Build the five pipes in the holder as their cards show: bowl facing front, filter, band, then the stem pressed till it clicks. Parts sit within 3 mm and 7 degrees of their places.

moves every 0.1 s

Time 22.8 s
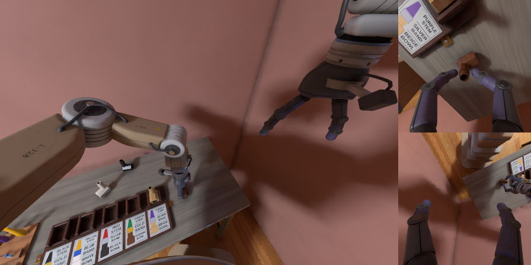C543 R557556307500600500400500510126t500426646i500574647e590484260 L483651316500600500511500599025t500521646i500480646e438553310 E506543

L499503499t500496500i500505500
L500500499501499500500t500496500
Lt500496500i500505500
L500498499500499500500t500498500i500504499
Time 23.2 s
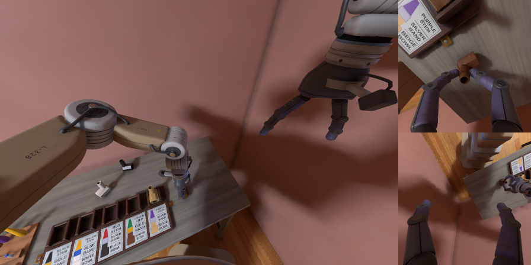C543 R557556307500600500400500510126t500426646i500574647e590484260 L483652316500600500510500599018t500518646i500483647e438553310 E506543

L499497499t500493497i500513495
L499495499t500487494i500521490
L499493499t500484493i500523489
L499491498500499500500t500487495i500519492
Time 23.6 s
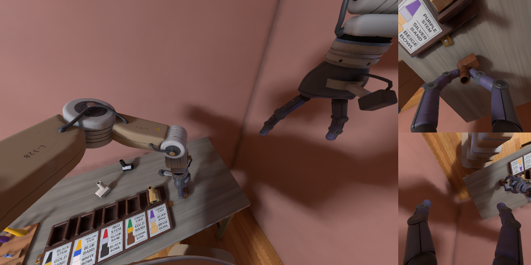C543 R557556307500600500400500510126t500426646i500574647e590484260 L483650316500600500509500600015t500516645i500485646e438553310 E506543

L495486495500491500500t500492497i500512496
L490481492500481500500t500494498i500509497
L484481487500468500500i500510497
L479483484500459500500t500492497i500513495e480488501
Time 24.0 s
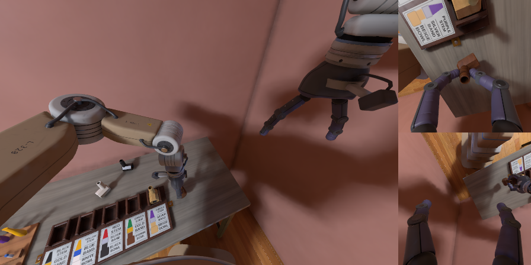C543 R557556307500600500400500510126t500426646i500574647e590484260 L480644314500600500488500599016t500517646i500484646e432550311 E506543

L475485483500454500500t500490496i500515494e480485501
L474486484499452500500t500488496i500517493e478483500
Re499500503 L472488485499452500500t500487495i500519492e475488498
Re499501503 L471490487499453500500t500485494i500522490e473495496
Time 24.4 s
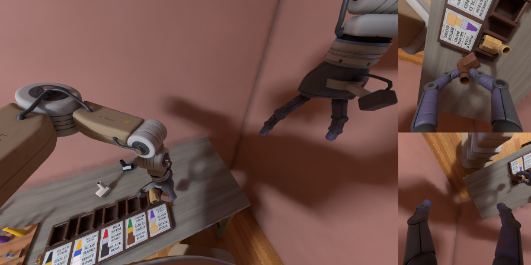C543 R557556307500600500400500510126t500426646i500574647e590484260 L470638307501600501428500569015t500516646i500485646e422544310 E506543

L469494489499451500500i500523489e471494494
L469496491499452500500e473492493
L468497493499452501500e470496492
L468497496500452501500e467499490
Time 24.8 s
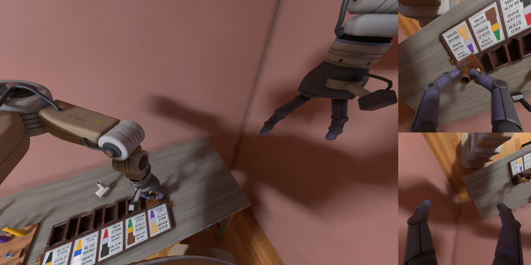C543 R557556307500600500400500510126t500426646i500574647e591484260 L455636303500600500400500495014t500516646i500485646e408541307 E506543

L468499498500452500500e468501487
L468500500500453500500
L468502503500453500500
L469504505500454500500
